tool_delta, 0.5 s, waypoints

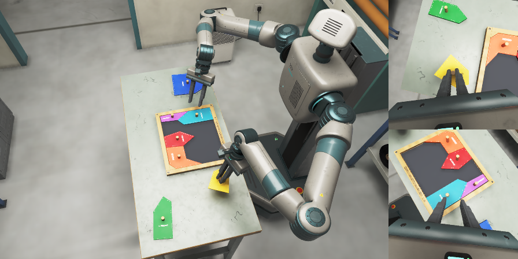R 15 1145 934, -17 92 -36, -89 2 46, 44. L 123 1142 518, -28 94 -17, -54 0 84, 13. Base. Camera 1231, 1 83 56, 100 -1 0

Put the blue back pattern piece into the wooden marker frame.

R443553474471498567500 L513720504475500568487 B500500500
